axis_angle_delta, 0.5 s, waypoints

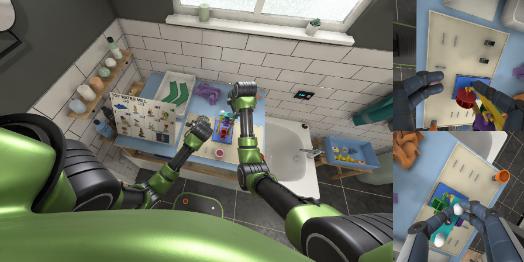R 618 -99 249, -2 -23 -97, -81 -56 16, 8, tips 0 -16 145, 12 10 146, -12 8 146. L 499 71 175, 17 3 -98, 98 9 18, 48, tips 0 33 130, 12 -32 131, -12 -32 131. Base. Camera 98 14 929, 47 10 -88, 21 -98 0

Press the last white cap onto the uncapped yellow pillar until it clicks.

right position: -0.1 0.0 -1.1; gripper: 0.0; thumb: 0.0 1.3 -0.5; index: 0.0 -1.2 -0.5; middle: 0.0 -1.2 -0.5
left position: 0.0 0.0 0.0; gripper: 4.7; thumb: 0.0 0.0 0.1; index: 0.0 0.0 0.0; middle: 0.0 0.0 0.0
base: 0.0 0.0 0.0
